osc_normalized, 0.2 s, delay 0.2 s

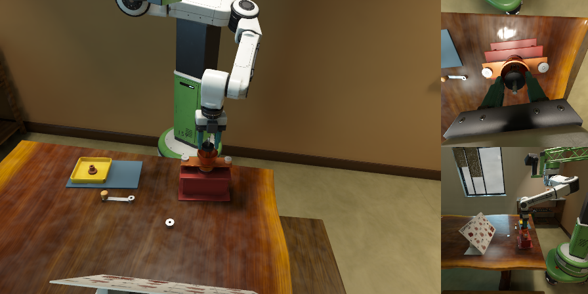R 446 395 211, 0 0 -100, -62 78 0, 46. Base. Camera 1128 752 800, -72 -33 -61, -49 87 11

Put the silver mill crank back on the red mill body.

[0.000, 0.002, 0.038, 0.000, 0.000, 0.000, -0.18, 0.000, 0.000, 0.000]
